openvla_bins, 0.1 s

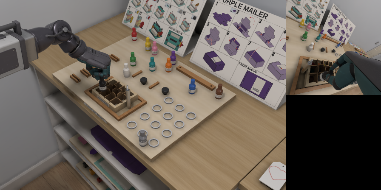R -145 -61 1178, 4 76 65, 99 -11 6, 0, tips 22 34 122, 21 61 122, 5 29 74, -9 31 82, -18 33 72. Base. Camera 868, -3 -74 -67

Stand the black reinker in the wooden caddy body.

128 131 131 128 129 126 0 128 128 128 128 128 128 128 128 128 128 128 128 128 128 128 128 128 128
